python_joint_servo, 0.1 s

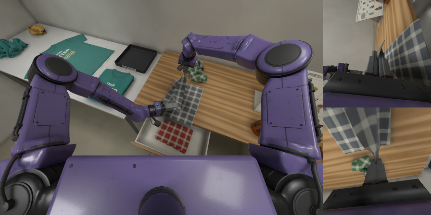R joints 112 16 48 67 91 72 -133, 662 -156 1016, 24 -9 -97, 41 91 1, 3. L joints 104 17 32 116 -83 57 55, 411 -75 980, 30 -94 -16, -5 15 -99, 6. Torso joints 824. Base. Head 0 62. Camera 114 0 1522, 47 0 -88, 0 -100 0
right.servo_j([1.946, 0.277, 0.832, 1.173, 1.592, 1.249, -2.324])
right.gripper.move(0.003)
left.servo_j([1.821, 0.304, 0.566, 2.032, -1.454, 0.992, 0.956])
left.gripper.move(0.006)
torso.move(0.824)
base.move(0.000, 0.000, 0.000)
head.move(0.001, 1.083)

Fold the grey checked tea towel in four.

right.servo_j([1.923, 0.334, 0.820, 1.209, 1.590, 1.217, -2.343])
right.gripper.move(0.004)
left.servo_j([1.814, 0.229, 0.583, 2.024, -1.305, 0.946, 0.903])
left.gripper.move(0.000)
